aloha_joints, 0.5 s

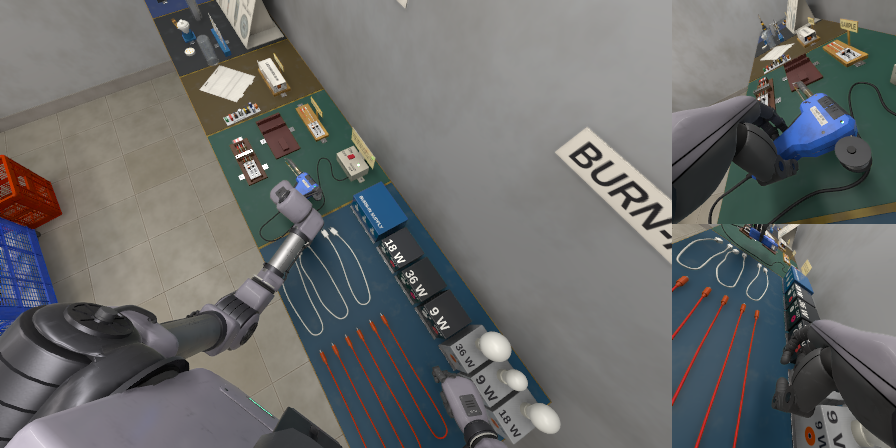R joints -48 31 128 40 -41 -31, 220 -290 93, 4 3 -100, 77 63 5, 10, tips 15 29 109, 22 64 110, 5 44 74, -11 40 66, -27 38 59. L joints 3 1 83 -36 -68 82, 479 366 81, 16 -2 -99, -33 -94 -3, 37, tips 15 -26 124, 24 -84 126, 5 -72 126, -13 -73 122, -34 -73 109. Torso joints 598. Base. Camera 208 29 885, 31 19 -93, 52 -85 0
[0.060, 0.011, 1.456, -0.620, -1.194, 1.426, 0.39, 0.015, -0.026, 0.124, 0.024, -0.084, 0.126, 0.005, -0.072, 0.126, -0.013, -0.073, 0.122, -0.034, -0.073, 0.109, -0.831, 0.546, 2.237, 0.703, -0.707, -0.534, 0.10, 0.015, 0.029, 0.109, 0.022, 0.064, 0.110, 0.005, 0.044, 0.074, -0.011, 0.040, 0.066, -0.027, 0.038, 0.059, 0.598, 0.000, 0.000, 0.000]

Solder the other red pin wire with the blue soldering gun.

[0.127, -0.060, 1.136, -0.886, -1.066, 1.540, 0.23, 0.019, -0.056, 0.113, 0.023, -0.069, 0.124, 0.005, -0.054, 0.120, -0.013, -0.072, 0.122, -0.033, -0.073, 0.109, -0.830, 0.548, 2.236, 0.709, -0.706, -0.535, 0.10, 0.015, 0.029, 0.108, 0.022, 0.064, 0.110, 0.005, 0.044, 0.074, -0.011, 0.040, 0.065, -0.027, 0.038, 0.059, 0.598, 0.000, 0.000, 0.000]
